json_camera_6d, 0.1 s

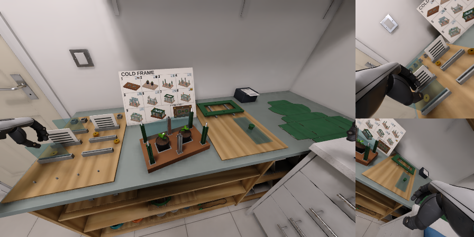R 457 66 278, 0 79 61, 4 -61 79, 46, tips 15 16 124, 24 77 125, 6 77 125. L -506 84 433, -2 73 68, 20 67 -72, 15, tips 15 -32 125, 23 -62 125, 6 -61 126. Base. Head 6 37. Camera 1272, 0 -80 -61
{"right": {"position": [0.457, 0.066, 0.278], "rotation": [-0.999, -0.021, 0.030, 0.036, -0.607, 0.794], "gripper": 0.046, "thumb": [0.015, 0.016, 0.124], "index": [0.024, 0.077, 0.125], "middle": [0.006, 0.077, 0.125]}, "left": {"position": [-0.506, 0.084, 0.433], "rotation": [0.980, -0.121, 0.157, 0.197, 0.669, -0.717], "gripper": 0.015, "thumb": [0.015, -0.032, 0.125], "index": [0.023, -0.062, 0.125], "middle": [0.006, -0.061, 0.126]}, "base": [0.000, 0.000, 0.000], "head": [0.101, 0.650]}

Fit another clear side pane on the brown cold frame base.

{"right": {"position": [0.457, 0.066, 0.278], "rotation": [-0.999, -0.021, 0.029, 0.036, -0.607, 0.794], "gripper": 0.046, "thumb": [0.015, 0.016, 0.124], "index": [0.024, 0.077, 0.125], "middle": [0.006, 0.078, 0.125]}, "left": {"position": [-0.506, 0.096, 0.442], "rotation": [0.980, -0.121, 0.157, 0.198, 0.669, -0.717], "gripper": 0.005, "thumb": [0.015, -0.038, 0.125], "index": [0.023, -0.057, 0.125], "middle": [0.006, -0.056, 0.126]}, "base": [0.000, 0.000, 0.000], "head": [0.103, 0.650]}
